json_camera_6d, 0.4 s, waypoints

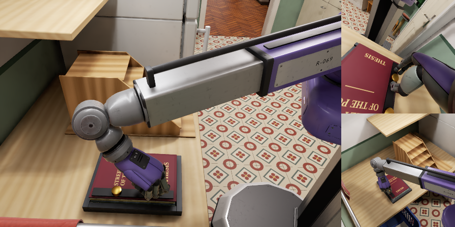R -52 182 589, -4 78 62, 96 19 -18, 29, tips 15 25 122, 24 70 123, 6 70 123, -8 31 78, -18 32 70. Base. Camera 576, 4 -79 -62
{"arm": {"position": [-0.052, 0.182, 0.589], "rotation": [0.262, -0.589, 0.764, 0.964, 0.195, -0.180], "gripper": 0.029, "thumb": [0.015, 0.025, 0.122], "index": [0.024, 0.070, 0.123], "middle": [0.006, 0.070, 0.123], "ring": [-0.008, 0.031, 0.078], "little": [-0.018, 0.032, 0.070]}, "base": [0.000, 0.000, 0.000]}

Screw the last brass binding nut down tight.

{"arm": {"position": [-0.052, 0.184, 0.591], "rotation": [0.262, -0.589, 0.764, 0.964, 0.195, -0.180], "gripper": 0.004, "thumb": [0.015, 0.033, 0.122], "index": [0.024, 0.059, 0.122], "middle": [0.006, 0.059, 0.123], "ring": [-0.008, 0.031, 0.077], "little": [-0.018, 0.033, 0.070]}, "base": [0.001, 0.000, 0.000]}
